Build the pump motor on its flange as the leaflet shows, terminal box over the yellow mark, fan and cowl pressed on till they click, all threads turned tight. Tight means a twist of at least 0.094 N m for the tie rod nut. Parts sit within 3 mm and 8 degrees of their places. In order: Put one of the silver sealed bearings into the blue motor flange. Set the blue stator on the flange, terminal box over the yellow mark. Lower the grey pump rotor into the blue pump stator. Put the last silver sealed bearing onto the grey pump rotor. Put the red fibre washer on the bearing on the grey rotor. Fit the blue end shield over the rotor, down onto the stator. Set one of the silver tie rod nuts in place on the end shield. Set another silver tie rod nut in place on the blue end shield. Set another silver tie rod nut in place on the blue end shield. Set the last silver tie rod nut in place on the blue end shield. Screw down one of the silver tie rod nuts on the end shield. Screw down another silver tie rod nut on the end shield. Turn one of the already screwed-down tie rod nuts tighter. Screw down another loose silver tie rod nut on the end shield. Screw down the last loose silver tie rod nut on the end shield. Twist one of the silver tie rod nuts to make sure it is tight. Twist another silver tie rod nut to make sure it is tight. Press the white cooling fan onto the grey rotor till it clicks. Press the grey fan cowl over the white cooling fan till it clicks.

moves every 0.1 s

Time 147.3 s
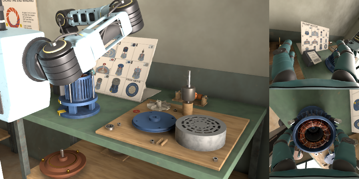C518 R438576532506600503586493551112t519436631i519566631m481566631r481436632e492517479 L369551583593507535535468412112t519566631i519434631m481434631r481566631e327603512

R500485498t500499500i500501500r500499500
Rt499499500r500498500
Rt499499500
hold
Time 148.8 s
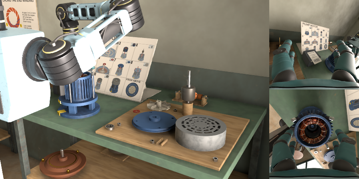C518 R439569532506600506587492549105t518440632i519561632m481561632r481439632e493514477 L369551583593507535535468412112t519566631i519434631m481434631r481566631e327603512

R545474490512509497500t500511499i500490499m500490499r500509499
R557478488513509497500t500511499i500490499m500490499r500509499
R562483487513509497500t500511500i500489500m500490500r500510500e533499450
R565488487512508497500t500513500i500488500m500489500r500511500e531504448
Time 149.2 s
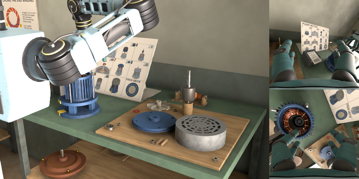C518 R454562530509598519591484539080t519453631i519549631m481549631r481450631e504512463 L369551583593507535535468412112t519566631i519434631m481434631r481566631e327603512

R565491486511508497500t500513500i500488500m500488500r500511500
R566493485511508497500t500512500i500488500m500489500r500510500
R566495485512508497500t500512500i500488500m500489500r500511500
R566497484512508497500t500512500i500488500m500488500r500512500
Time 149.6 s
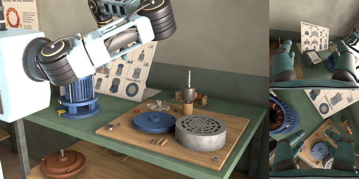C518 R480559525515593533593476526047t519470631i519534631m481535631r481464632e513517444 L369551583593507535535468412112t519566631i519434631m481434631r481566631e326603512

R566499484512509498500t500505500i500488500m500488500r500512500
R566500483512509498500t500505500i500495500m500493500r500512500
R565502483513509499500i500494499m500494499r500506499
R565503481513510501500m500496499r500504499
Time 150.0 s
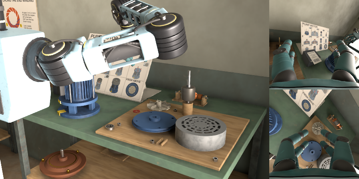C518 R503558520520587545595472512030t519478631i519524631m481524631r481477632e517526425 L369551583593507535535469412112t519566631i519434631m481434631r481566631e326603512

R564504480513512503500t500507498i500487497m500488497r500511497
R562504479512514506500t500502499i500497499m500497499r500504499
R558504479511515509500t500498501i500501501m500501501r500499501
R552503481508516512500r500496501
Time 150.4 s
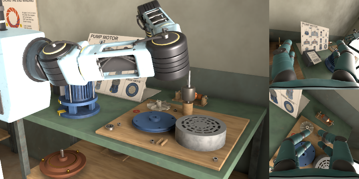C518 R525560514522581554597478494021t519481630i519518630m481519630r481482630e516534410 L369551583593507535535469412112t519566631i519434631m481434631r481566631e326603512

R548501484505516514500t500498501i500503501m500502501
R545499488502517514500
R543499491501517513500
R534504494501513509500e501497505
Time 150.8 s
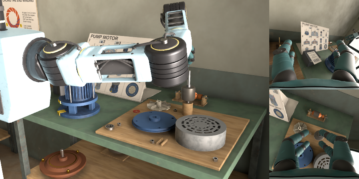C518 R539560510519582554597494476025t519479631i519521631m481521631r481479631e515536408 L370551583593507535535469412112t519566631i519434631m481434631r481566631e326603512

R523508496501508505500e500496502
R511507497e500498500
R504503498500502500500
R500500499
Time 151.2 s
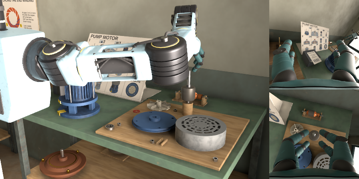C518 R547563508518583553594500467026t519479631i519521631m481521631r481479631e515535408 L370551583593507535535469412112t519566631i519434631m481434631r481566631e326603512

hold
hold
hold
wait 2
R498499500
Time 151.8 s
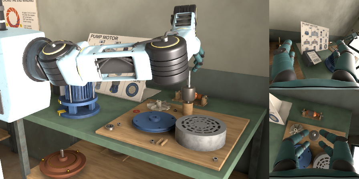C518 R547562509519583553594500467026t519479631i519521631m481521631r481479631e515535408 L370551583593507535535469412112t519566631i519434631m481434631r481566631e327603512

hold
hold
hold
R498507499
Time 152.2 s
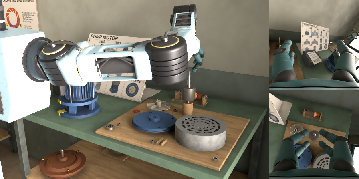C518 R547562509519583553594500467026t519479631i519521631m481521631r481479631e516535409 L370551583593507535535469412112t519566631i519434631m481434631r481566631e326603512

R498514500
R498522500
R498524500
R498523499
